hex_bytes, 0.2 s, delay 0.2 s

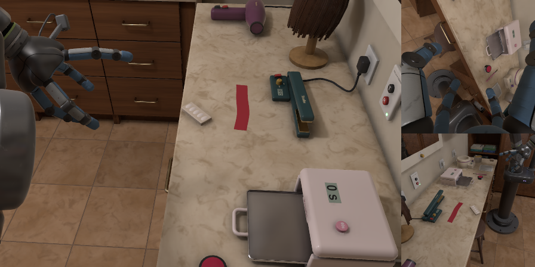R -208 438 536, 59 80 5, 28 -15 -95, 123, tips 0 -70 148, 113 0 129, 0 69 148, -35 0 151. Camera 691, 0 70 72, 100 0 0

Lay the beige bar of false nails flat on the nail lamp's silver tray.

8008008008008008004D68008317FD8008008008007E47F88738007C4
